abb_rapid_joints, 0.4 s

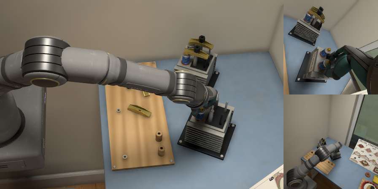R joints 34 47 34 84 5 28 -51, 608 -11 126, 0 1 -100, 84 54 1, 7, tips 15 25 91, 15 53 92, 6 36 59. Torso joints 579. Base. Camera 355 -720 1071, 8 64 -77, 99 -12 0
MoveAbsJ [33.7,46.6,34.2,83.6,5.3,28.3,-51.3], vmax, fine, tool0;
g_MoveTo 7.5;
Set_thumb [14.7,24.6,90.6];
Set_index [14.6,53.1,92.0];
Set_middle [5.7,36.4,59.2];
Set_torso [579.2];
Set_base [0.0,0.0,0.0];

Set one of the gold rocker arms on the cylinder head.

MoveAbsJ [33.7,45.5,34.3,83.7,5.5,29.1,-50.8], vmax, fine, tool0;
g_MoveTo 7.3;
Set_thumb [15.1,25.0,90.6];
Set_index [14.3,53.3,91.9];
Set_middle [5.2,36.9,61.9];
Set_base [0.0,0.1,0.0];
